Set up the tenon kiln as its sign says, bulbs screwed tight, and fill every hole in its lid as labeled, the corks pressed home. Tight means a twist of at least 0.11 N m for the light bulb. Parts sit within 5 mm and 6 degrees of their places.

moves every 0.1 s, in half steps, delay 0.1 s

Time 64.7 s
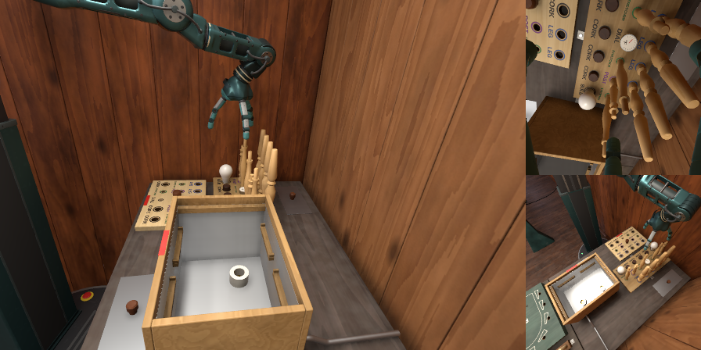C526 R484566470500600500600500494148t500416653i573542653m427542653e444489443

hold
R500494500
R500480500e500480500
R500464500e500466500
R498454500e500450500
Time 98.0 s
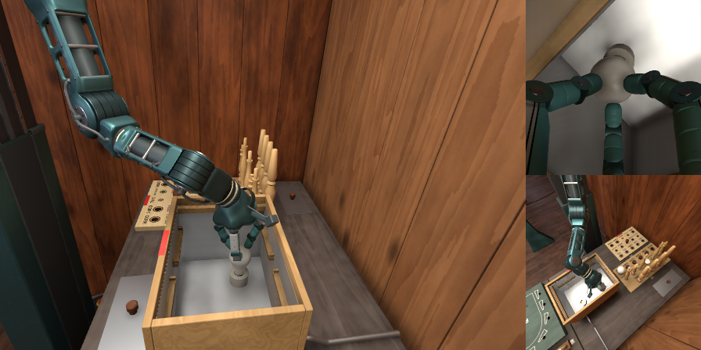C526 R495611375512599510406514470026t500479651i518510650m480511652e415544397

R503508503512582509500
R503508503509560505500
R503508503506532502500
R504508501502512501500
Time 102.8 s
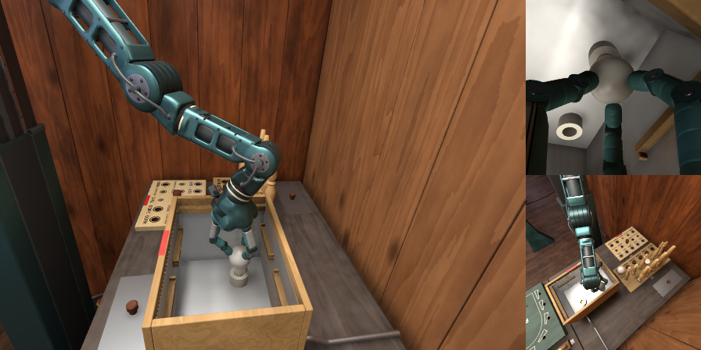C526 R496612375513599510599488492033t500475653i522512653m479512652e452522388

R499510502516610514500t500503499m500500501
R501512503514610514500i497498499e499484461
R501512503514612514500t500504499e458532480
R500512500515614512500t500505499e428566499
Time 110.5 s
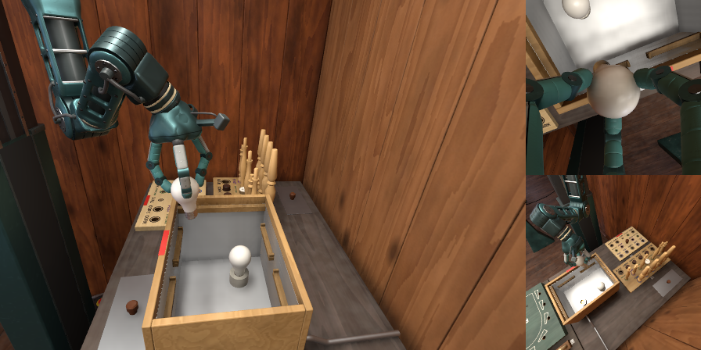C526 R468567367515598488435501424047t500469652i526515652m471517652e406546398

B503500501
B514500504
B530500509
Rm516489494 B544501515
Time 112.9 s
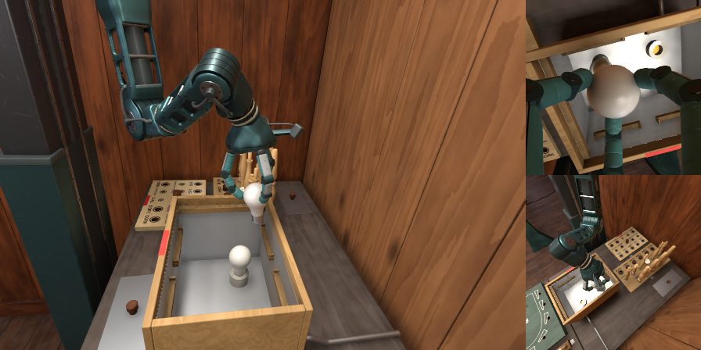C526 R503576371519598488450499413047t500469652i526515652m471517652e439546403

R499586423487458494500m516489494
R500592417483450495500m516489494
R499588414480442496500m515488494
R496578420481438498500m515488494
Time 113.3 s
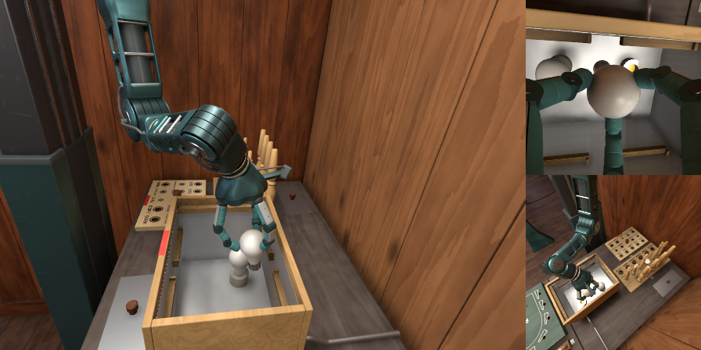C526 R502595353528595486484490402047t500469652i526515652m471517652e442544395

R495562428482436501500m515488494
R494544440484436502500m515488494
R496528455486434507500m515488494
R501518472491438511500m515488494
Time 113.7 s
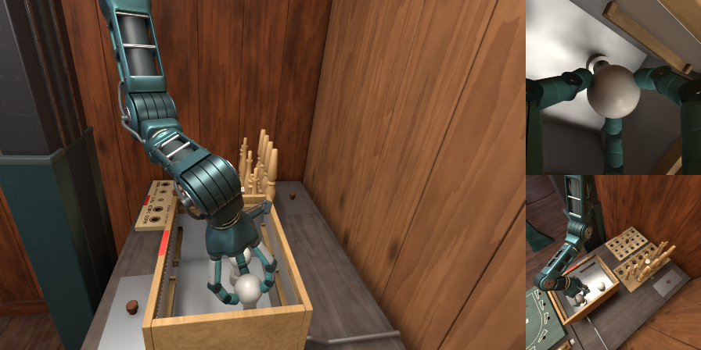C526 R501606339532594490532479408047t500469652i526515652m471517652e450538382

R505510489496448514500m515488494
R505508498499460513500m515488494
R504510502499476508500m515488494
R504508502500488504500m515488494
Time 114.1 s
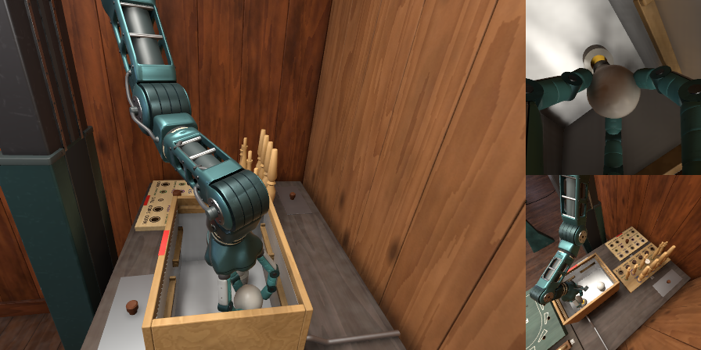C526 R502608338526596497560481422047t500469652i526515652m471517652e457532376

Rm515488494
R500500500m515488494
Rm515488494
Rm515488494
R500504500m515488494
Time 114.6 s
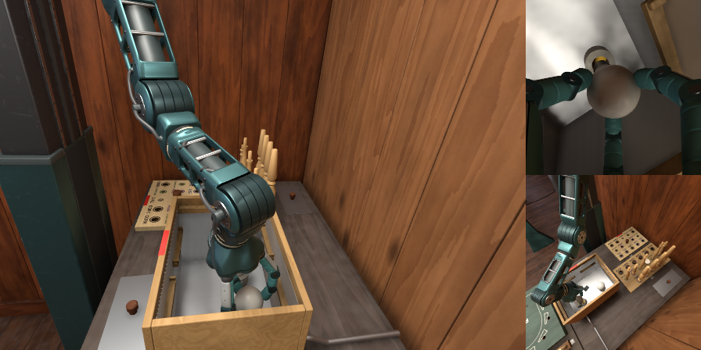C526 R502609338525597498562482423047t500469652i526515652m471517652e458532375

R500512500m515488494
R500518500m515488494
R500520500m515488494
R500520500m515488494
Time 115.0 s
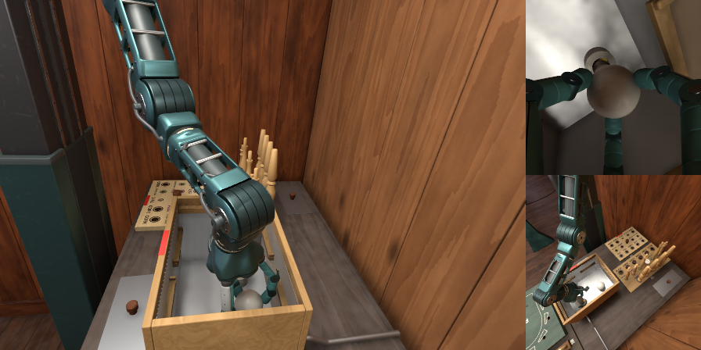C526 R502612338526597498562482423047t500469652i526515652m471517652e459531374

R502520501m515488494
R502516501500508500500m515488494
R502508501500522500500m515488494
R501506503500538500500m515488494
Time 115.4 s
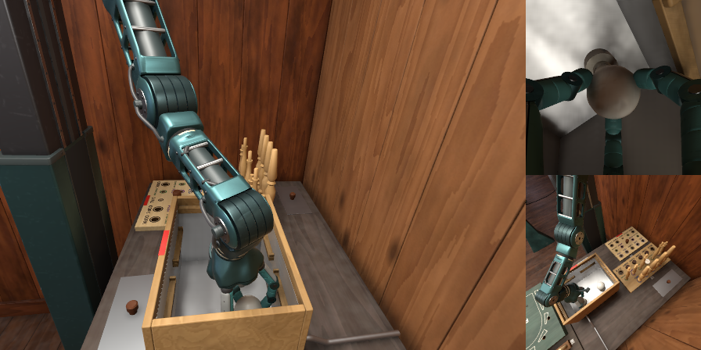C526 R502615338525597496556482419047t500469652i526515652m471517652e460530373

R503506503500550500500m515488494
R503506503500548500500t500507498i492496497m508494498
R501506503500536500500t500499500i500500501m501500500
R501502503500522500500i501500500m499500500
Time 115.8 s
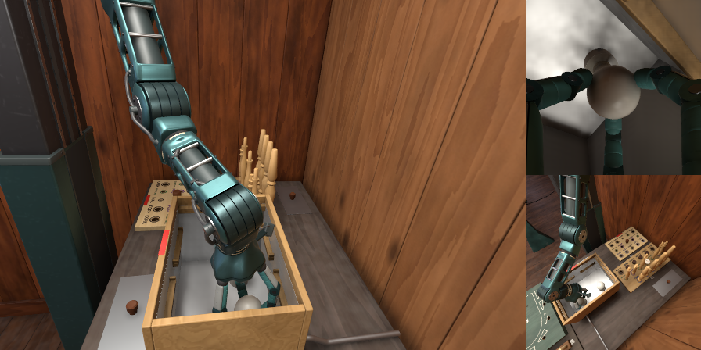C526 R503615338523597488527482406049t500468652i527516652m470517652e456534377

R499500502t500498500i501501500m499501500
R497490501t500498500i501501500m499501500
R495478502t500497500i502501500m498501500
R492468503t500497500i503502500m497502500
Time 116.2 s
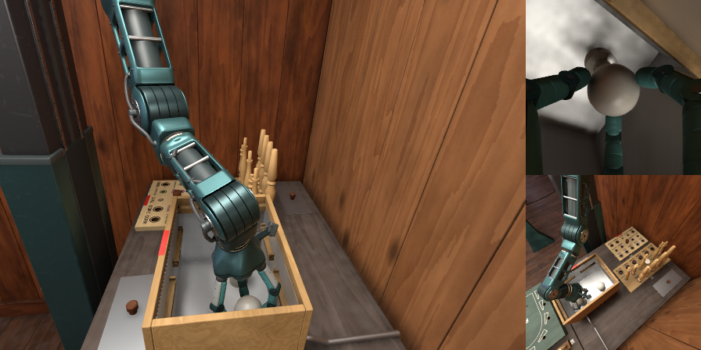C526 R502612338522597487524482405053t500465652i529517652m468518652e454535379

R489466504t500497500i504502500m499501500
R492472503
Ri502501500
Rt500499500
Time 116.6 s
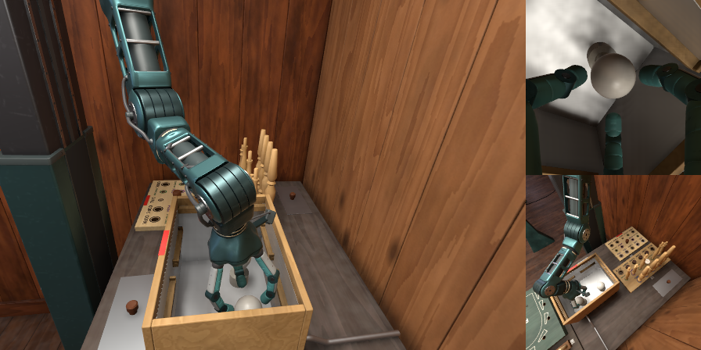C526 R501607339522597487524482405059t500462652i532519652m467519652e452537381

hold
hold
R501498498498476505500t500505500i495497500m505497500
R501498498493446512500t500511500i490494500m509495500
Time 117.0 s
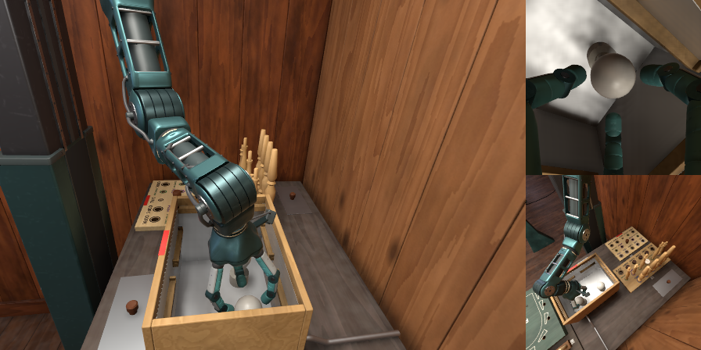C526 R501607339522597488530482406058t500463652i532518652m468519652e453536380

R503500497488418517500t500511500i490494500m510494500
R505500498485400520500t500502500i498499500m501499500
R505498498485392520500t500509497i487493495m513493495
R504498500487390518500t500502500i498499500m502499500
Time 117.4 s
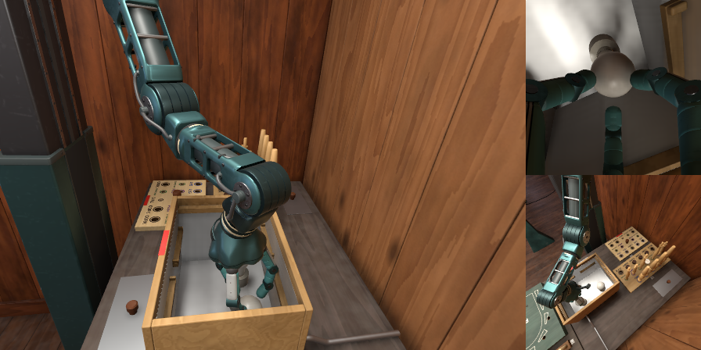C526 R501607338516598491585482451037t500473652i523513652m476514651e461533380

R504498500488388517500t500503501i498499501m502499501
R502500501489390515500t500503499i495497498m504498499
R501504498494408515500t500519491i476486486m523487487
R503508499497432512500t500503499i497498499m503498499
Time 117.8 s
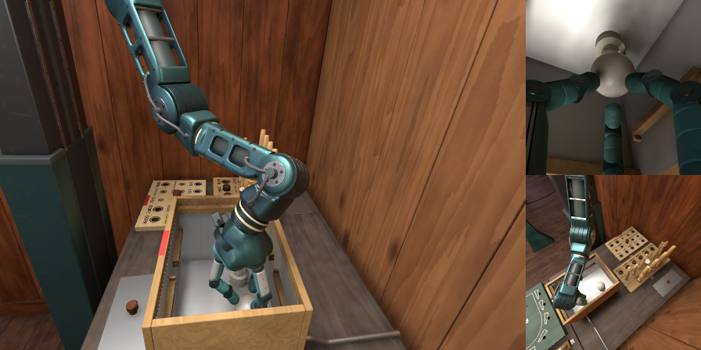C526 R502607338510599495596492527015t500482649i512507648m486508648e462535386

R503512499499464506500t500509497i490494495m510494495
R503516499499494502500t500490506i514508508m488507507
R500514500500524500500t500492504i513508507m489506506
R500514500503552497500t500490504i517510508m486508507
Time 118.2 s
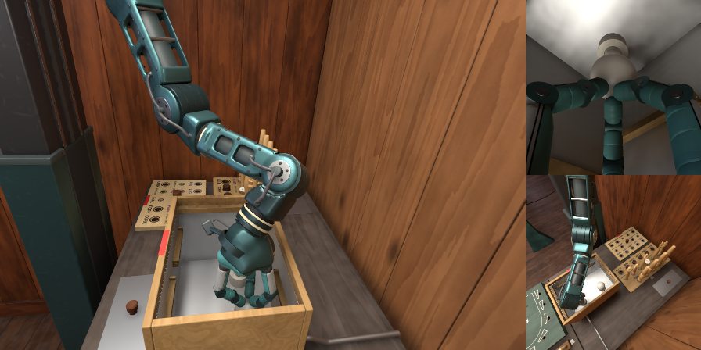C526 R502608338508600495593494536016t500480652i509505647m485509650e464534385

R500514500508582497500t500496501i518510508
R500514500511604496500t500499500i519511508m498501500
R499512497511612496500i515509506m501499499
R501502498511612496500i501500501
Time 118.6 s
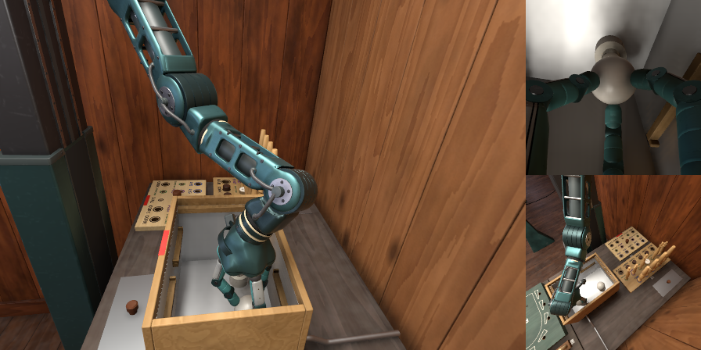C526 R502610337508600495594491467038t500475652i528516655m478513653e469526376

R499500502511612496500t500502500i494496498m503498499
R501500503509614495500t500506498i486492495m508496497
R502502501510612493500i489494495
R502502501510610493500t500507497
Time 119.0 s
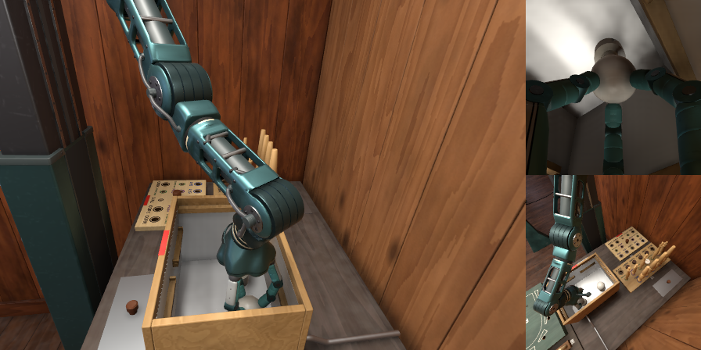C526 R502610338507600495538493408032t500476652i522513653m480511652e465525370

R500502500510610493500t500507498i494497498
R501502498510610493500m506496498
R501502498509610495500i496497499m506496498
R501502498509612495500m506495498
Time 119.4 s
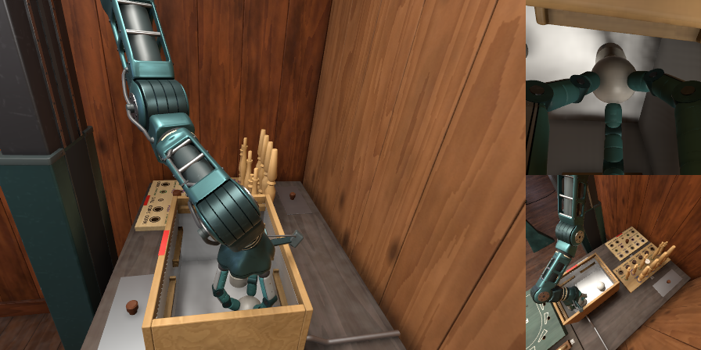C526 R502610338507600496457499410031t500476653i521512652m480511652e454534376

R499502497507612494500m506495497
R499504497507612494500m506495498
R499504497507610494500m505495498
R499504497507610494500t500503498i498498499m504495498
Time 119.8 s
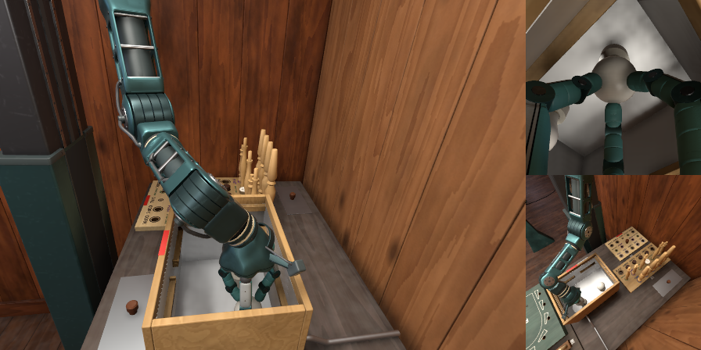C526 R502610338507600497404506471029t500479652i521512652m480511652e445542388

R498506499506606496500t500502499i499499500m503496498
R496506498506600496500t499500500m502497499
R498506499506586496500m502497499
R498506499503570497500t500501500m503497499
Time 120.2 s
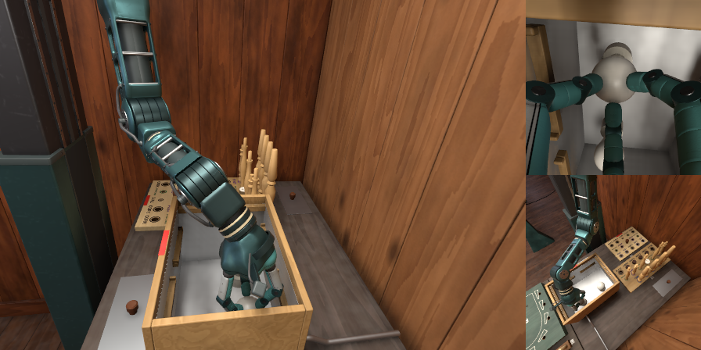C526 R503609338508600497410509543028t500479652i520512652m480511652e440545398

R498506499501544498500m502497499
R498506499500520500500t500499500i501501500m502498499
Rm501498499
Rm501499499
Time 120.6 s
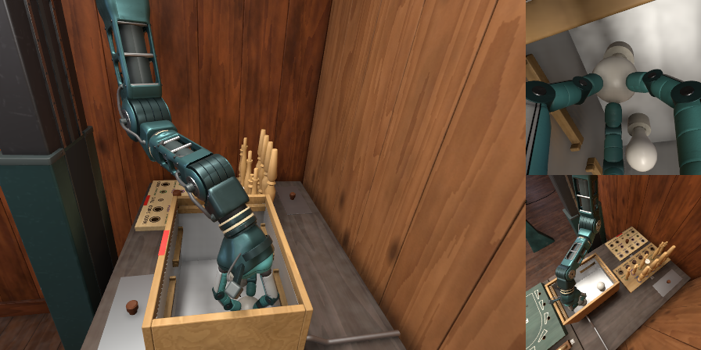C526 R503610338509599496422510561029t500479652i520512651m480511652e440545399

Rt500501500i498499500m503498499
R497498501t500504499i494497499m507496498
R496488500498498504500
R497488501498480504500i495497498
R498494499497456503500t500496502i503502502m496502502
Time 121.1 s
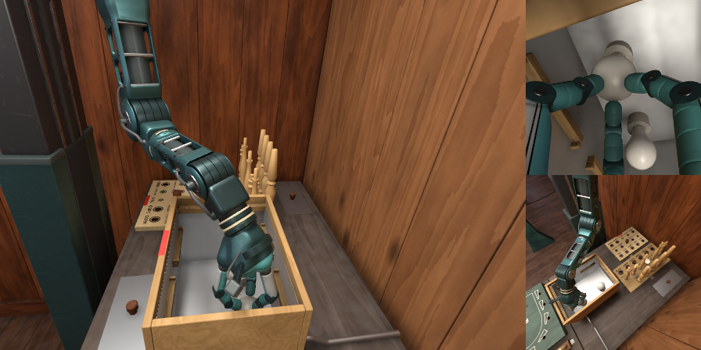C526 R502608338508600496420509559020t500482651i516509651m485509651e440545399

R498498499494430504500t500495502i505503502
R498500499492412503500t500495501
R501500498495428502500t500498500
R501500498497466501500m499501500
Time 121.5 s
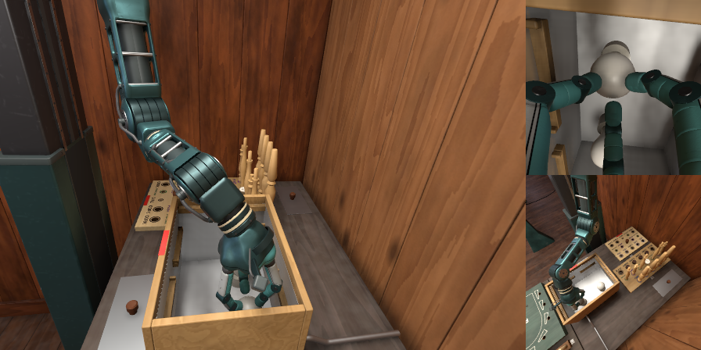C526 R502608338508600496401508511029t500477652i520512652m481511653e441544394

hold
hold
R499500502500500500500
R499500502500496500500
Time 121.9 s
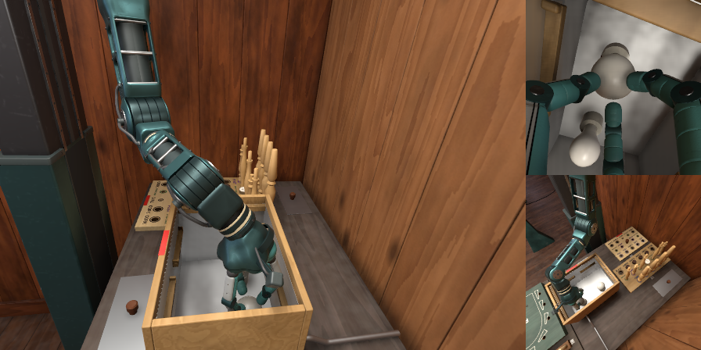C526 R502608338508600496400508503030t500477652i520512652m480512653e442544394

R499500502497474501500
R500500500497446503500
R501500498494416504500
R501500498491396505500
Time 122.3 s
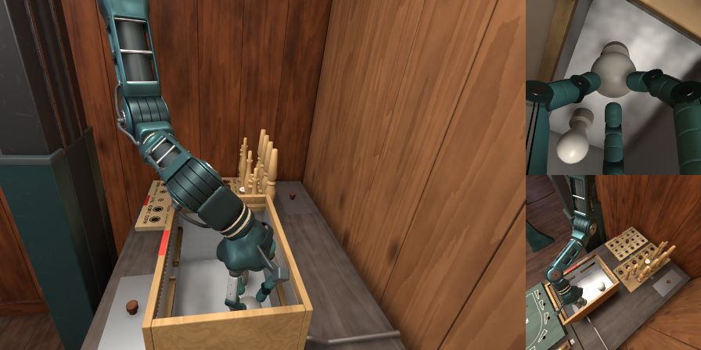C526 R502608338507600496404506474030t500477652i520512652m480512653e444542388

R501500498491386505500
R501500498491384505500
R502498501493386506500
R502498501493384506500
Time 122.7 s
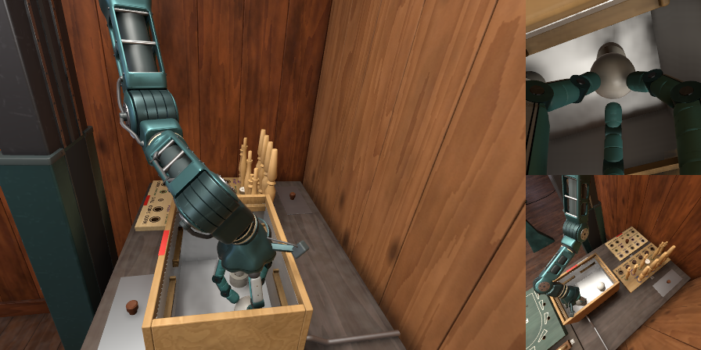C526 R502608338508600495455499410030t500477652i520512652m480512653e454534376

R500498500491384505500
R502500501491384505500
R502500501491384505500
R502498501491386505500
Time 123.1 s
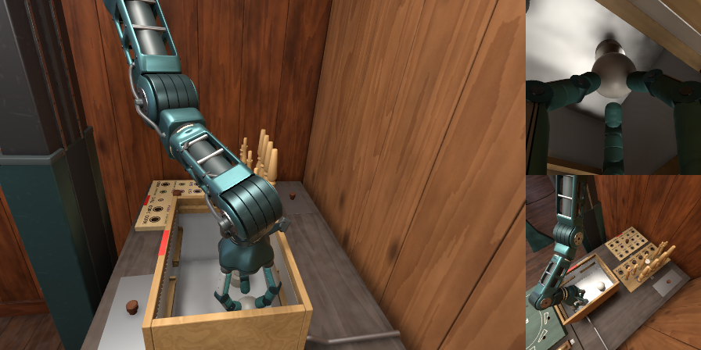C526 R502608338508600496540493409031t500477652i520512652m480512653e465526371

R501498503491384505500
R501500503491384505500
R500500500489386506500
R500500500489386506500
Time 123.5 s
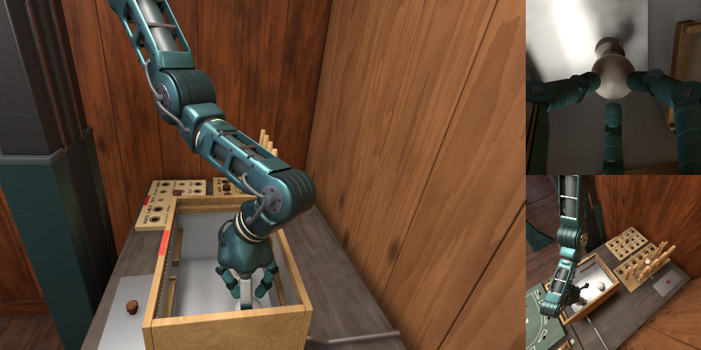C526 R502608338509600496596491472031t500477652i520512652m480512653e467529379

R499500502491384505500
R499500502491384505500
R497500501489386504500
R499502502489386504500
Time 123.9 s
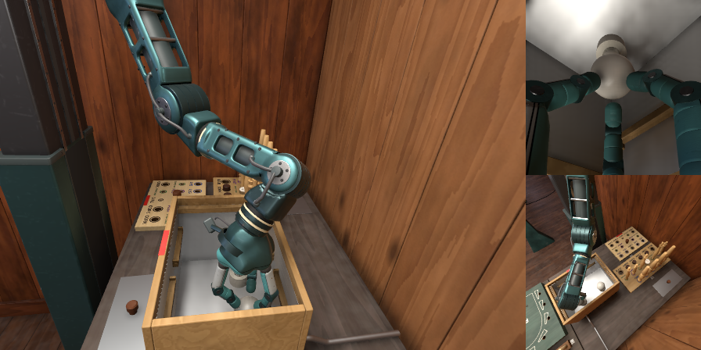C526 R502608338508600497583495556031t500477652i520512652m480512653e459538390

R499502502489386504500
R498500499489388504500
R498504499492406503500
R500508500495430502500
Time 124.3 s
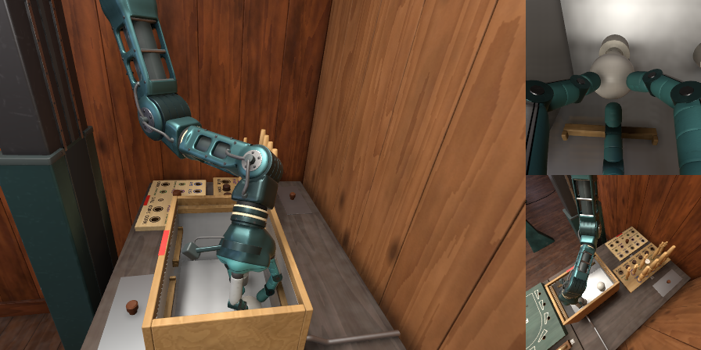C526 R502608338508600496515503599031t500477652i520512652m480512653e447544398

R500512500496462500500
R500516500498492499500
R502512501503524499500
R500508500505552498500
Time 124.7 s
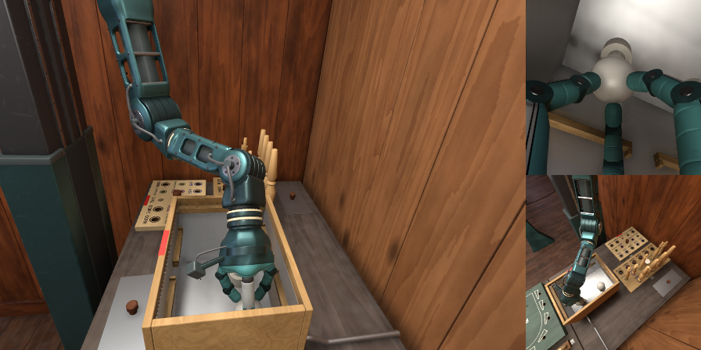C526 R502610338508600496493505600030t500477652i521512652m480512652e446544399

R500508500508580497500
R500508500510602498500
R500508500510612498500t500499501
R500508500510614498500
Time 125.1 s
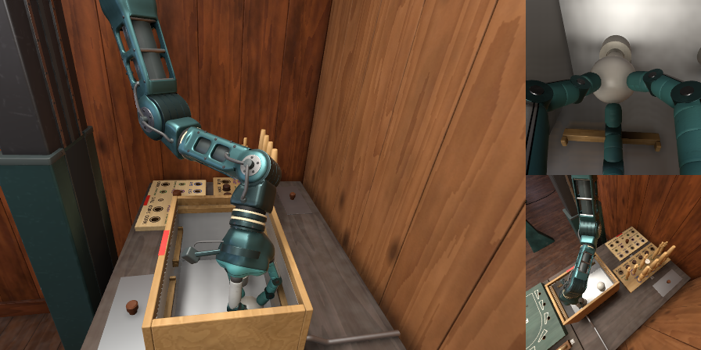C526 R502610338509600496552499585031t500478652i521512652m479512653e456540393

R499508502512614497500i499499500
R499508502512614497500t500497502i498499500
R499508502512614497500
R499508502511612496500t500496502i497498499
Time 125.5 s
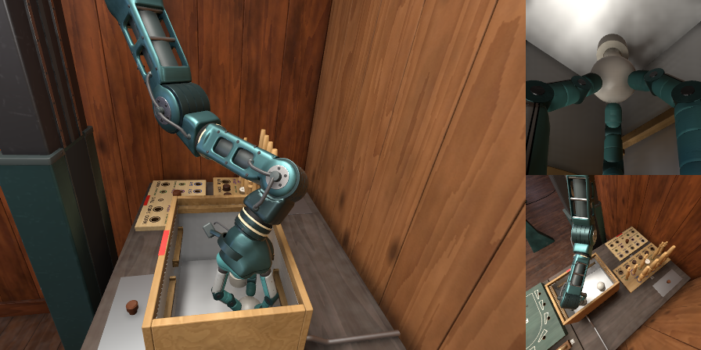C526 R502610338509600495598492518031t500478651i522513653m479512653e467530381

R499508502511612496500
R499508502512614497500i497498499
R498508499512614497500t500495503
R498508499511614496500
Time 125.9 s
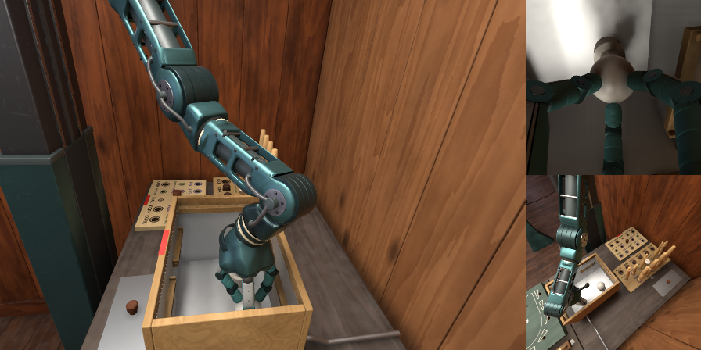C526 R502610338508600495579491439030t500478652i520512653m479512653e469523371

R497508501511612496500
R497506501511614494500i498499499
R497506503510614493500
R497506503511612496500t500502499
